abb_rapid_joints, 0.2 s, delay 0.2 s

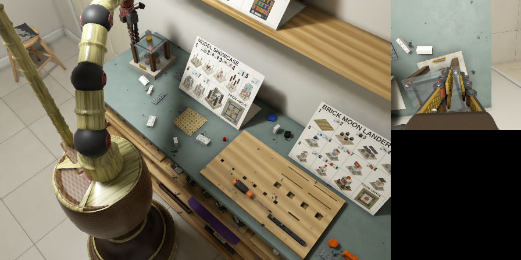R joints -49 38 18 56 0 67 -135, 527 568 190, -1 0 -100, -7 100 0, 15. Torso joints 216. Base. Camera -65 -753 1298, 35 47 -81, 79 -61 -1
MoveAbsJ [-48.7,38.4,18.2,55.7,0.4,67.4,-135.4], vmax, fine, tool0;
g_MoveTo 14.6;
Set_torso [216.1];
Set_base [0.0,0.0,0.0];

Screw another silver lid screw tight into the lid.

MoveAbsJ [-48.9,38.6,18.2,55.6,0.4,67.1,-167.0], vmax, fine, tool0;
g_MoveTo 0.0;
